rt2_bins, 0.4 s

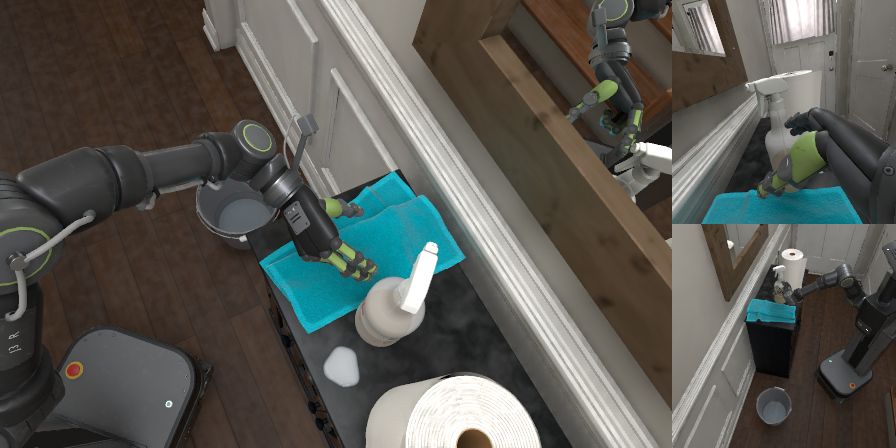R 418 -498 1001, 27 -77 -57, -90 -42 14, 83, tips 16 -2 114, 26 101 109, 7 103 114, -12 46 64, -25 43 58. Camera 172 -480 1611, 39 4 -92, 31 -95 9

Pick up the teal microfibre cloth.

0 151 135 108 166 143 170 0 128 128 128 128 128 128 128 128 128 128 128 128 128 128 128
